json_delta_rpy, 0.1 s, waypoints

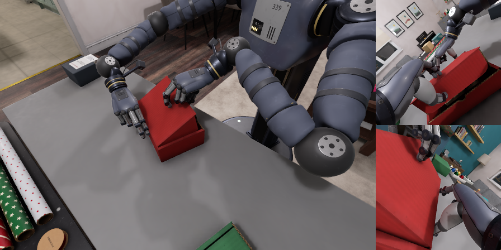R 605 -22 51, -5 35 -94, 7 94 35, 96, tips 15 -12 123, 23 106 124, 6 107 126, -10 40 66, -21 40 60. L 476 23 126, 34 -9 -94, -91 22 -35, 47, tips 15 -16 124, 23 -77 126, 6 -78 125, -10 -40 66, -22 -39 59. Base. Camera 659 429 526, -30 -58 -75, -86 50 -5

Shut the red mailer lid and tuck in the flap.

{"right": {"position": {"x": -0.8, "y": 0.2, "z": -1.1}, "rotation": {"roll": -0.2, "pitch": -0.4, "yaw": 0.9}, "thumb": {"thumb_x": 0.0, "thumb_y": -0.3, "thumb_z": 0.5}, "index": {"index_x": 4.0, "index_y": 1.0, "index_z": 0.0}, "middle": {"middle_x": 0.1, "middle_y": -0.1, "middle_z": 0.1}, "ring": {"ring_x": 0.0, "ring_y": 0.0, "ring_z": -0.4}, "little": {"little_x": 0.2, "little_y": 0.0, "little_z": 0.1}}, "left": {"position": {"x": 2.7, "y": 0.1, "z": -0.8}, "rotation": {"roll": -0.2, "pitch": -0.2, "yaw": 0.0}, "grip": 0.33, "thumb": {"thumb_x": 0.9, "thumb_y": -4.5, "thumb_z": -0.3}, "index": {"index_x": 1.0, "index_y": 0.0, "index_z": -1.0}, "ring": {"ring_x": 0.0, "ring_y": -0.1, "ring_z": 1.0}, "little": {"little_x": 0.2, "little_y": 0.0, "little_z": 0.1}}, "base": {"forward": 0.0, "left": -0.1, "turn_left": 0.0}}
